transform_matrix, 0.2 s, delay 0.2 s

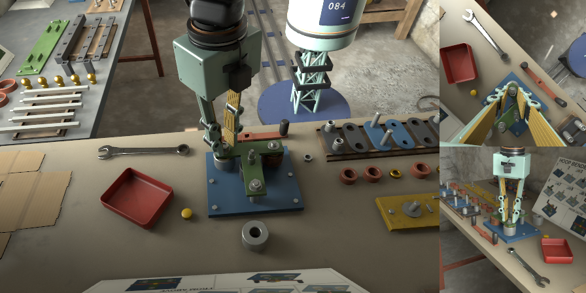R 760 -459 97, -1 0 -100, -60 80 0, 28. Camera 1179 -469 562, -65 0 -76, 6 100 -5
matrix: -0.796 -0.605 -0.005 0.760 -0.605 0.796 0.000 -0.459 0.004 0.003 -1.000 0.097; gripper: 0.028

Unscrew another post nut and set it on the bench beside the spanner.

matrix: -0.957 -0.291 0.001 0.760 -0.291 0.957 -0.004 -0.460 0.000 -0.004 -1.000 0.097; gripper: 0.000
